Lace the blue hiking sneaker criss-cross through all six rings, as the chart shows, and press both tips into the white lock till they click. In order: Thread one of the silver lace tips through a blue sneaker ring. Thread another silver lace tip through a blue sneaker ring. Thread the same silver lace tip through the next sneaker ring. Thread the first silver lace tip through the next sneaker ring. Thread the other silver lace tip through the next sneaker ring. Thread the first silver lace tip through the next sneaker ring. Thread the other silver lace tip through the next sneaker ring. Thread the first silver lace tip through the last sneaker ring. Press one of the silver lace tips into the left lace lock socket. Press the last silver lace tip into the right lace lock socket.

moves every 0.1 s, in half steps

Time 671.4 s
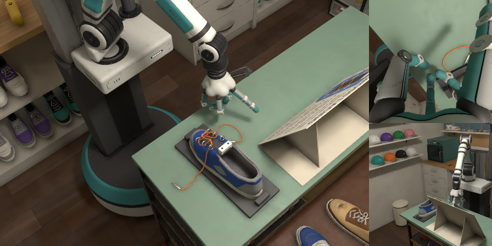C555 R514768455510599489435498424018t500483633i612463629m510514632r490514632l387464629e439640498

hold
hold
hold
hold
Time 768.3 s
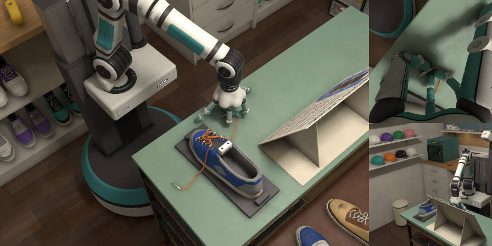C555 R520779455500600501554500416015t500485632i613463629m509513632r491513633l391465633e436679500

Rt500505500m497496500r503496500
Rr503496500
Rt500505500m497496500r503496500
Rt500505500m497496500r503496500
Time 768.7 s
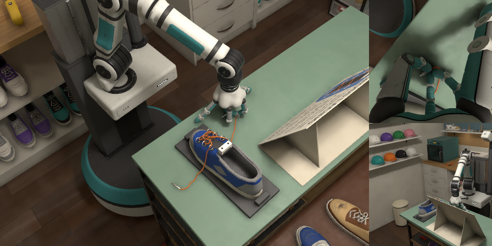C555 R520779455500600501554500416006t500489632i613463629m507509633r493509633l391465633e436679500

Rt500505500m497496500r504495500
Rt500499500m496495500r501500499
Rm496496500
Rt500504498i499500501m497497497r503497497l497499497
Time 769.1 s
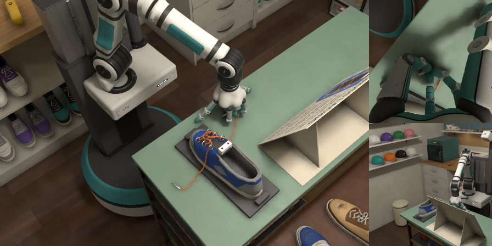C555 R520779455500600500554500416003t500490633i613463629m506506635r493508633l391465633e436679500

Rt500506497i496501504m497497496r505495497l500499500
Ri493502506l503500502
Ri493502506m497497496r505495496l504501503
Ri494502505l504502503
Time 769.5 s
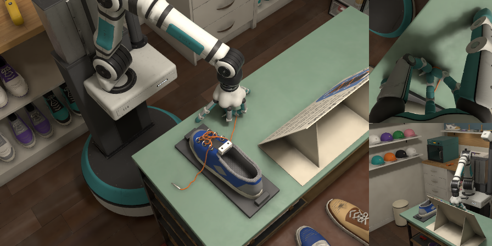C555 R520779456500600501554500416003t500491633i607465635m506506633r493508634l394465635e436679500

Ri494502505l506502505
Ri494502504
Ri496501503l506502504
Ri497501502l503501502
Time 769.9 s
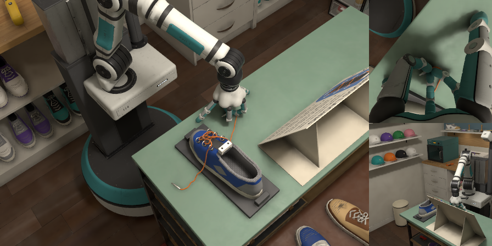C555 R520779456500600501554501416003t500491633i604466637m506506633r494508635l396466637e436679500

R498496500i495502503
R498490500i496501503l505502504
R498478500i495502503l506502504
R496468500i495502503l503501502
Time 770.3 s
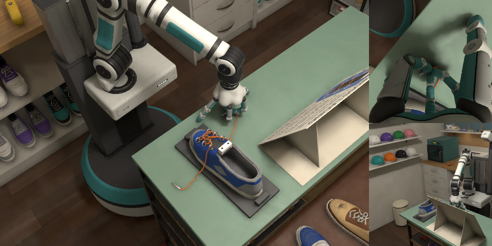C555 R520776456500600501554501416003t500491633i599468640m506506633r494508635l401468640e435679500

R496470500i497501502
R498480498i496501502l501500501
hold
R498496500
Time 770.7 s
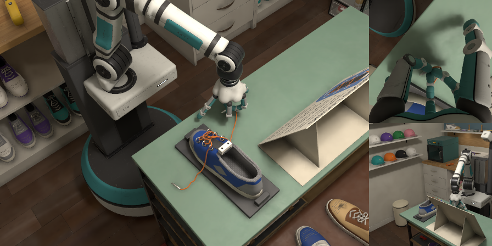C555 R520773455500600501554500416003t500491633i595469642m506506633r494508635l401468641e434679501

Ri498501501l497499498
hold
R498496500498500498500
R498484500494506494500
R498470498489514491500
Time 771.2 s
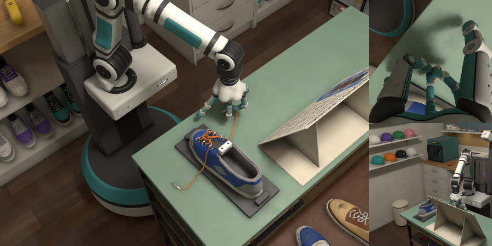C555 R520772455501600499553499415003t500491633i593470643m506506633r494508635l398467639e433678502

R498446496483524481500
R500426496479532473500
R500418496478536469500
R500418492480536469500
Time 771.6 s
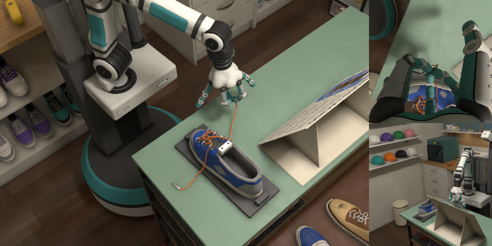C555 R521759454515598484533480408003t500491633i593470643m506506633r494508635l398467639e420676509

R499412486482536469500
R499402482486536471500
R499396476490536470500
R497394472494534468500
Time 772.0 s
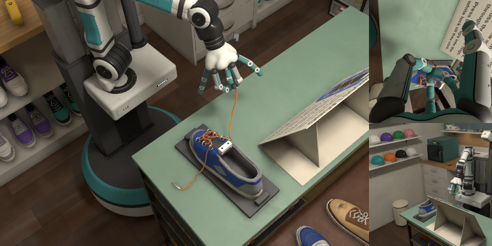C555 R521739450530589467500465406003t500491633i593470643m506506633r494508635l398467639e409676514

R496394470496534468500
R496394470496534468500
R497398472496530468500
R496402470498528468500
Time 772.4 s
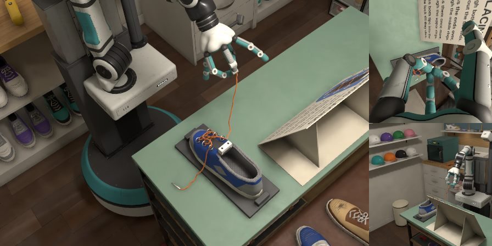C555 R521712443542578454465467413003t500491633i593470643m506506633r494508635l398467639e404676517

R494408464500528470500
R492416454503526472500
R485432439507524476500
R478448423511522481500
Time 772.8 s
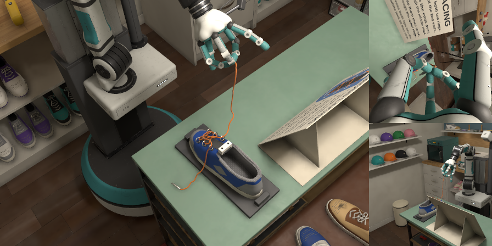C555 R520694433547570447442480421003t500491633i593470643m506506633r494508635l398467639e406676517

R476458415513520483500
R473462413513520485500
R474466415511518487500
R478470421509516489500
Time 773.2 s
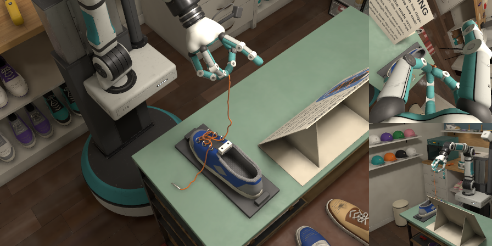C555 R514685414547571447429495430003t500491633i593470643m506506633r494508635l398467639e414676512

R486482433508512494500
R497496442506506500500
R511510443506502504500
R523520441506502504500
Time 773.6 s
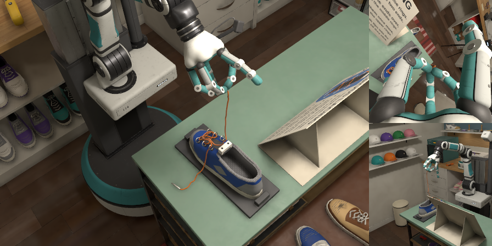C555 R514684400545573449425500434003t500491633i593470643m506506633r494508635l398467639e423677502

R531526436506500504500
R533530438506500506500
R531534444504500506500
R528536453504500506500
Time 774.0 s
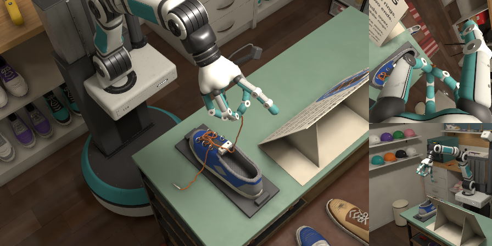C555 R521690388542577453425500434003t500491633i593470643m506506633r494508635l398467639e434681488

R524538461504500504500
R522540465504500504500
R520540467504500504500
R520540469504500504500
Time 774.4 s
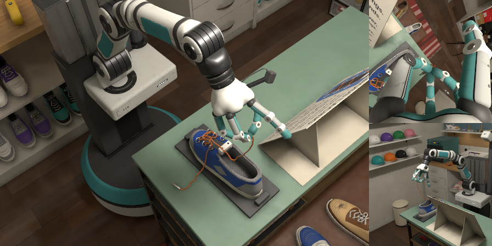C555 R527701378539581456425500434003t500491633i593470643m506506633r494508635l398467639e442687478

R517530475504500504500
R509518484
R502508494
hold
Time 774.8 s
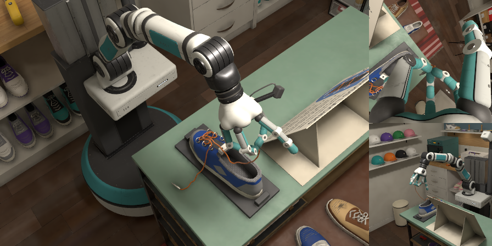C555 R530706374537583458425500434003t500491633i593470643m506506633r494508635l398467639e446691474

hold
R498498500
hold
hold
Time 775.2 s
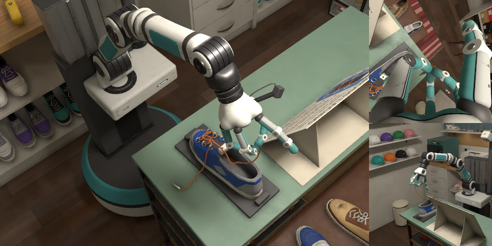C555 R530706374537583458425500434003t500491633i593470643m506506633r494508635l398467639e446691474

hold
R498502508502500502500
R499508516504500504500
R501516524506500504500
R504520532506500506500
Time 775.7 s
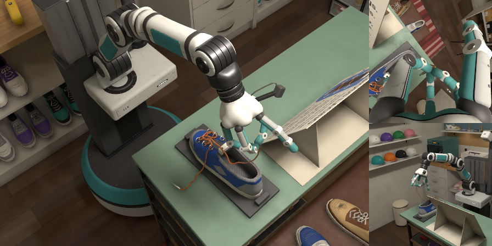C555 R531708377536584460425500434003t500491633i593470643m506506633r494508635l398467639e446690475

R504524536508500508500
R502528538508500508500
R498532534508500508500
R496530530508500506500
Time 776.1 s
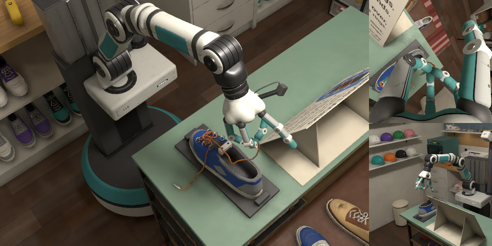C555 R532714384531588464425500434003t500491633i593470643m506506633r494508635l398467639e445688478

R493530526508500506500
R493530524506502506500
R493530524506504504500
R495528526508506504500
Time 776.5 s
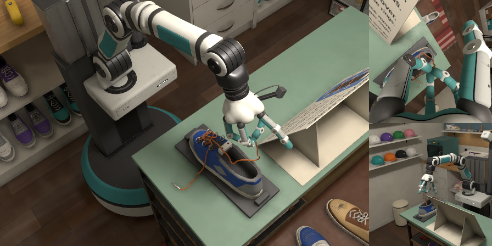C555 R531722391527591469424500435003t500491633i593470643m506506633r494508635l398467639e444687481

R497528526508508502500
R501530524508512500500
R503526524510516499500
R503522524510516499500
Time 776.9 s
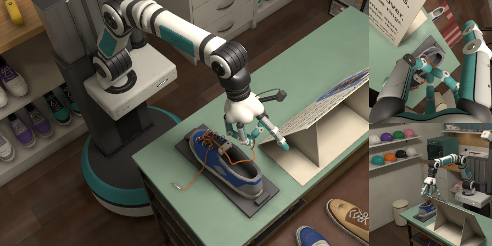C555 R531729397523594473418504442003t500491633i593470643m506506633r494508635l398467639e444686483

R505522526508518498500
R508522530508520498500
R510522530510520499500
R509522528510520497500
